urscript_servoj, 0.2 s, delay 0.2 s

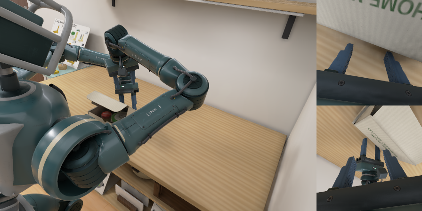R joints 109 21 -76 106 -86 96 27, 415 -2 233, 33 14 -93, -83 51 -22, 52. L joints 102 24 -112 73 -50 73 44, 509 67 46, -22 -34 -91, -12 94 -32, 60. Torso joints 270. Base. Camera -145 -535 597, 72 47 -51, 59 -81 8
servoj([1.8977, 0.3598, -1.3243, 1.8483, -1.5086, 1.6676, 0.4673]) # right
rq_move(133) # right
servoj([1.7756, 0.4131, -1.9482, 1.2822, -0.8739, 1.2729, 0.7713]) # left
rq_move(115) # left
set_torso([0.270])
set_base([0.000, 0.000, 0.0000])

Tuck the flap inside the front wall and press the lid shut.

servoj([1.9158, 0.2620, -1.3216, 1.8187, -1.4973, 1.6657, -0.0105]) # right
rq_move(140) # right
servoj([1.7760, 0.4135, -1.9482, 1.2832, -0.8752, 1.2702, 0.7728]) # left
